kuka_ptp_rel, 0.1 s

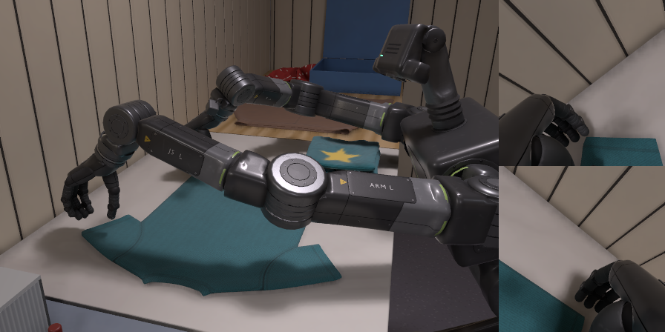R joints 120 25 -78 84 -119 93 -114, 683 -107 51, -1 0 -100, 98 -20 -1, 37, tips 15 21 124, 21 73 125, 4 73 125, -12 74 122, -28 76 109. L joints 119 11 -66 30 68 -71 6, 821 161 52, 0 0 -100, -98 21 0, 37, tips 15 -21 124, 21 -73 126, 4 -73 125, -12 -74 122, -28 -76 109. Torso joints 69. Base. Camera 437 944 479, 10 -92 -38, -99 -10 -1

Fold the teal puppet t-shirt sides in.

R: GRIP(36.7)
L: PTP_REL {A1 0.02, A2 -0.04, A3 0.01, A4 -0.09, A5 0.00, A6 0.01, A7 -0.05}
L: GRIP(37.6)
